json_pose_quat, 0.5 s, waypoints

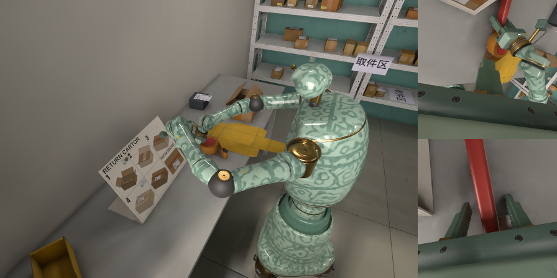R 685 44 780, 41 11 -91, 27 -96 0, 56. L 590 220 986, 13 -57 -81, 17 -79 58, 0. Base. Camera 117 970 1725, 34 -69 -63, -90 -44 0
{"right": {"position": [0.685, 0.044, 0.780], "rotation": [0.028, -0.967, -0.131, -0.215], "gripper": 0.056}, "left": {"position": [0.590, 0.220, 0.986], "rotation": [0.305, 0.947, 0.100, 0.036], "gripper": 0.000}, "base": [0.000, 0.000, 0.000]}

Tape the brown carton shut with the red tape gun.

{"right": {"rotation": [0.027, -0.968, -0.131, -0.214], "gripper": 0.000}, "left": {"position": [0.596, 0.164, 0.985], "rotation": [0.315, 0.934, -0.127, 0.110], "gripper": 0.081}}
